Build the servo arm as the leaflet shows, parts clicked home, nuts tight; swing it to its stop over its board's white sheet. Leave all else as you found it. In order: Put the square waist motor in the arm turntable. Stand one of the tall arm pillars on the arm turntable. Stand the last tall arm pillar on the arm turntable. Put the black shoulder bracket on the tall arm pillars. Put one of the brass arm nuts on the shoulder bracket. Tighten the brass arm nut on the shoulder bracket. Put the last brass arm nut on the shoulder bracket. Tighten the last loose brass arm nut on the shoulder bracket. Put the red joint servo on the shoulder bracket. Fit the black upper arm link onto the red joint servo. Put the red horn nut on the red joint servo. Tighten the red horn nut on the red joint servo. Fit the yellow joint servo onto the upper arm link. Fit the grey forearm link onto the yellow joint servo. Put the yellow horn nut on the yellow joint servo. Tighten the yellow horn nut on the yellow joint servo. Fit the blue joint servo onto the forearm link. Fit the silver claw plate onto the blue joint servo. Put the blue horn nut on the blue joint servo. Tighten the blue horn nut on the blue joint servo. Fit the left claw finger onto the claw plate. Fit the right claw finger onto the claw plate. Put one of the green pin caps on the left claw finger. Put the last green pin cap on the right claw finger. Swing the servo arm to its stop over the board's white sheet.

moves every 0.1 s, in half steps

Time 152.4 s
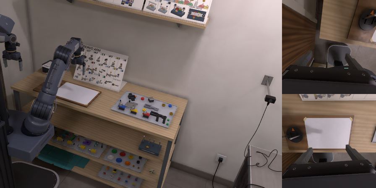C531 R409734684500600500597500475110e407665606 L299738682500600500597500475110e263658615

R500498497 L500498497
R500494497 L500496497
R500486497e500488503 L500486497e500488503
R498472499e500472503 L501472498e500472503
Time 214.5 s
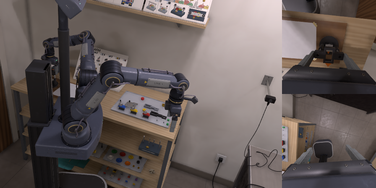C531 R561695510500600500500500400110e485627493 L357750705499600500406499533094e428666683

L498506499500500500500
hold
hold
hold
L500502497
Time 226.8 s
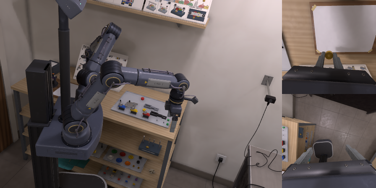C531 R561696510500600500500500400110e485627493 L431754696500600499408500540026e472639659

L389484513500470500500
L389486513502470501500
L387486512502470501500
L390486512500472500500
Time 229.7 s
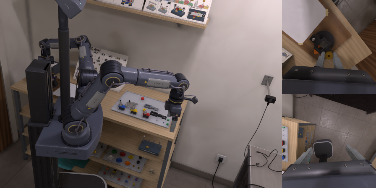C531 R561696510500600500500500400110e485627493 L349753708499600500406499465026e421676685

L500504497
hold
hold
L500502497498542499500
L500500497498586499500
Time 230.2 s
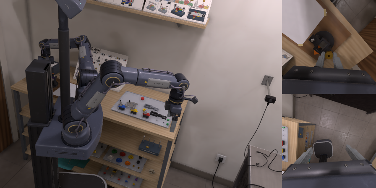C531 R561696510500600500500500400110e485627493 L349754708499600500403499477026e421675685

L500500497501602498500
L500500497501608498500e494490495
L500500497500604500500
L500500497500604500500
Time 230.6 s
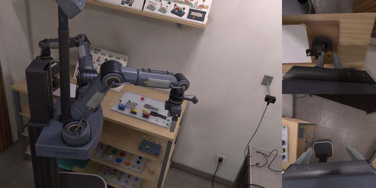C531 R561696510500600500500500400110e485626493 L349754708500600500410500543026e420673684

L500500497498606499500
L498500499500602500500
L498500499500604500500
L498500499500606500500
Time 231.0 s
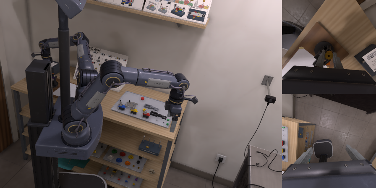C531 R561696510500600500500500400110e485626493 L349754708500600500476500597026e418669682

L498500499500606500500
L498500499500602500500e494492495
L498500499500604500500
L498500499500606500500
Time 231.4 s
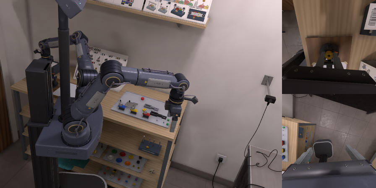C531 R561696510500600500500500400110e485626493 L349754708500600500544500590026e416666680

L498500499500604500500
L500500500500604500500
L500500500500606500500
L500500500500604500500
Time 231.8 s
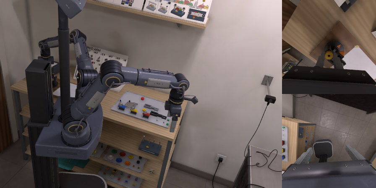C531 R561696510500600500500500400110e485626493 L349754708500600500597500523026e413663677

L500500500500606500500
L500500500500606500500
L500500500500604500500e495496494
L500500500501604498500e500502500
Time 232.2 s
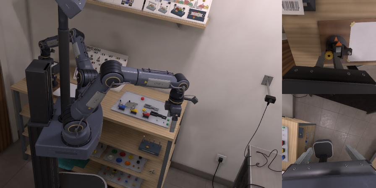C531 R561696510500600500500500400110e485626493 L349754708500600500585500447026e411661675

L500500500501606498500
L500500500500606500500e502500501
L500500500500604500500
L501500498500596500514
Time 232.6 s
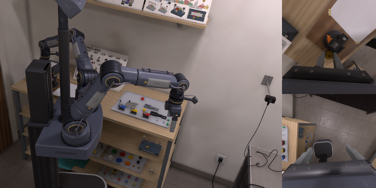C531 R561696510500600500500500400110e485626493 L349754708500600500522500402026e411661675

L501500498501562498508
L501500498501522498500
hold
hold
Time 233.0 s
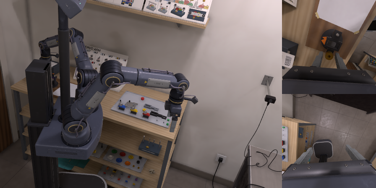C531 R561696510500600500500500400110e485626493 L349754708500600500494500400040e410660674

hold
hold
hold
L498498499500494500500
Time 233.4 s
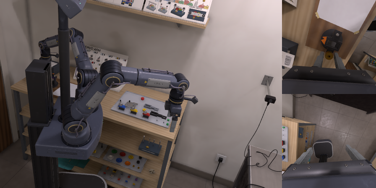C531 R561696510500600500500500400110e485626493 L349754708500600500495500400034e409660674

L498498499500458500500
L500498497500418500500e515512514
L501498498500400500500
L501498498500396500500
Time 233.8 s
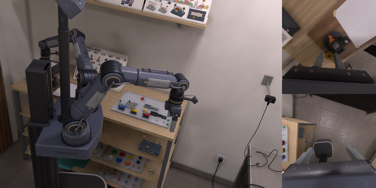C531 R561696510500600500500500400110e485626493 L349754708500600500553500415034e412662676

L500498497500396500500
L500500497500398500500
L498500499500396500500
L498498499500396500500
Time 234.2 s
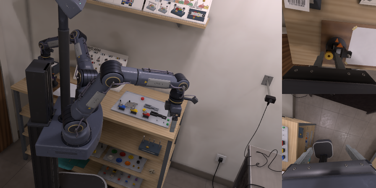C531 R561696510500600500500500400110e485626493 L349754708500600500595500467034e414664678

L500498497500394500500
L500500497501398498500
L498500499501396498500e510520513
L498498499500396500500
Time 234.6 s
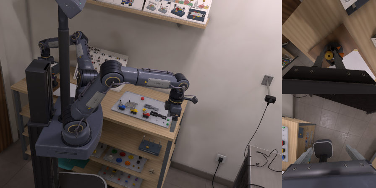C531 R561695510500600500500500400110e485626493 L349754708500600500585500553034e416667680

L501498498500398500500
L500498497500396500500
L500498497500394500500
L498498499500396500500
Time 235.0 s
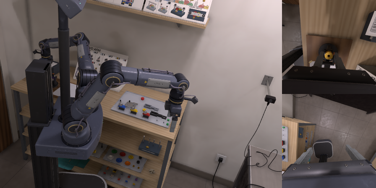C531 R561696510500600500500500400110e485626493 L349754708499600500531500595034e418670682

L500500497501398498500
L500500497501396498500e508520509
L500498497500398500500
L498498499500394500500
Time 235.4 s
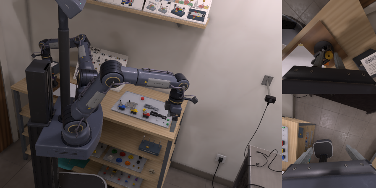C531 R561696510500600500500500400110e485626493 L349754708500600500448500585034e420674684

L498498499500396500500
L498498499500396500500
L500498497500394500500
L500500497500394500500e508516506
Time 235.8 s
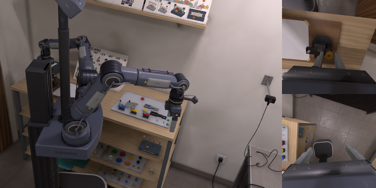C531 R561696510500600500500500400110e485626493 L349754708500600500403500522034e421676685

L500500497500396500500
L500498500500398500500
L498498499500396500500
L500498497500404500500e506514505
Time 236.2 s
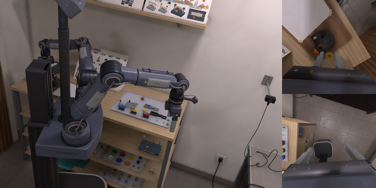C531 R561696510500600500500500400110e485626493 L349754708500600500410500456034e422679686

L500500497500440500500
L498498499500478500500
hold
L500498497502500501480
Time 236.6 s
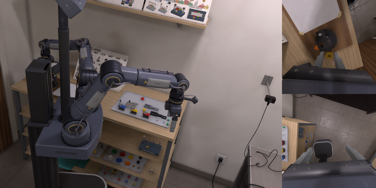C531 R561696510500600500500500400110e485626493 L349754708501600500426500433034e422680686

hold
hold
hold
hold
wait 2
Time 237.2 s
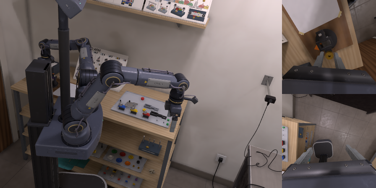C531 R561696510500600500500500400110e485626493 L349754708500600500426500433034e422680687

hold
hold
hold
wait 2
L498498499500544500500
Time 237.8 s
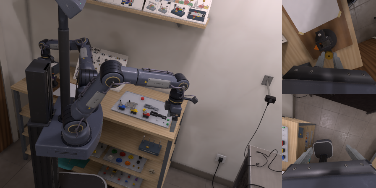C531 R561696510500600500500500400110e485626493 L349754708500600500426500433026e422680687

L498498499500588500500
L498498499500604500500
L498498499500602500500e497494498
L501498498500602500500
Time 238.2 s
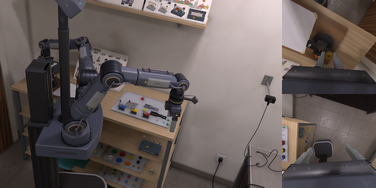C531 R561696510500600500500500400110e485626493 L349754708500600500400500508026e421678686

L500498500500606500500
L500498500500604500500
L498498499500604500500
L498498499500604500500
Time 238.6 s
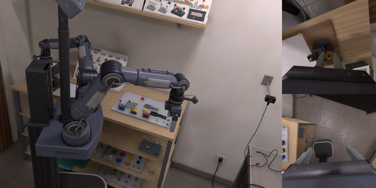C531 R561696510500600500500500400110e485626493 L349754708500600500428500569026e420675684

L498498499500606500500e495492496
L498498499500604500500
L500498500500602500500
L500500500500606500500
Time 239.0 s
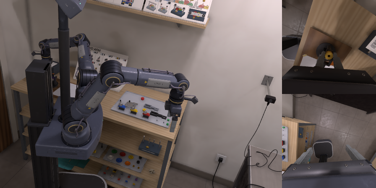C531 R561696510500600500500500400110e485626493 L349754708499600500497500600026e419672683

L500500500500606500500
L498500499500604500500
L498500499500606500500
L500500500500606500500e492492494
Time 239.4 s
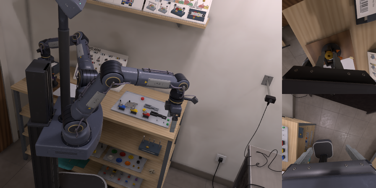C531 R561696510500600500500500400110e485626493 L349754708500600500576500564026e417668681

L500500500500604500500
L500500500500604500500
L500500500500606500500
L500500500500602500500
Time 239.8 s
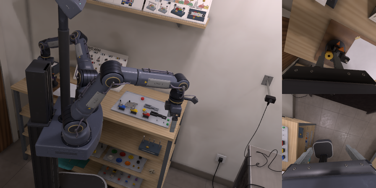C531 R561696510500600500500500400110e485627493 L349754708500600500600500492026e415666679

L500500500500602500500
L500500500500604500500
L500500500500606500500e492492494
L500500500500606500500
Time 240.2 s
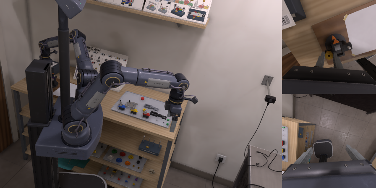C531 R561695510500600500500500400110e485626493 L349754708500600500565500424026e413663677

L500500500500604500500
L500500500500604500500
L500500500501596498515
L500500500501560498508
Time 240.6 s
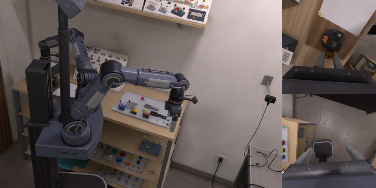C531 R561696510500600500500500400110e485626493 L349754708500600500498500400026e410661675

L500500500500520500500
L500500500500504500500
hold
hold
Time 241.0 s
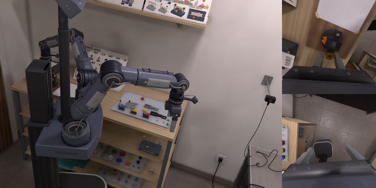C531 R561696510500600500500500400110e485626493 L349755708500600500494500400034e410661674

L498498496500492500500
L498498496500456500500
L500498497500416500500
L500500497500398500500
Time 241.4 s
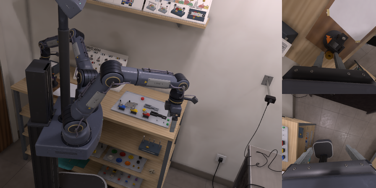C531 R561696510500600500500500400110e485626493 L349754708500600500536500407034e411662675

L500500497500398500500e515514514
L500498497500398500500
L501498498500396500500
L501498498500398500500
